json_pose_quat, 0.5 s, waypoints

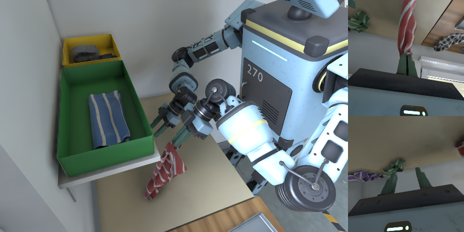R 496 -137 892, 71 -1 -71, 1 100 0, 50. L 488 101 1053, 63 -2 -78, 4 100 0, 2. Base. Camera 669 521 1553, -29 -71 -65, -93 36 1
{"right": {"position": [0.496, -0.137, 0.892], "rotation": [0.383, 0.006, 0.924, -0.001], "gripper": 0.050}, "left": {"position": [0.488, 0.101, 1.053], "rotation": [0.333, 0.017, 0.943, -0.006], "gripper": 0.002}, "base": [0.000, 0.000, 0.000]}

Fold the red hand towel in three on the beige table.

{"left": {"position": [0.480, 0.118, 1.154], "rotation": [0.339, 0.004, 0.941, -0.003], "gripper": 0.000}}
